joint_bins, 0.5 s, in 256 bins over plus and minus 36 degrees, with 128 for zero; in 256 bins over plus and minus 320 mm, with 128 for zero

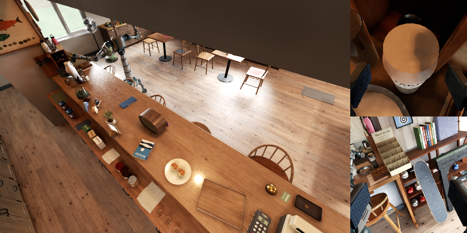R joints 32 64 47 115 -43 87 9, 247 -353 497, 43 90 -7, 87 -43 -22, 96. L joints -21 63 79 62 -116 73 -33, 233 915 162, 68 39 -62, 50 -87 0, 92. Torso joints 452. Base. Camera -2795 1616 1383, 44 -50 -74, -78 -63 -4

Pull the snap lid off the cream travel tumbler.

128 128 128 128 128 128 128 255 142 132 97 102 138 103 116 243 128 128 128 128
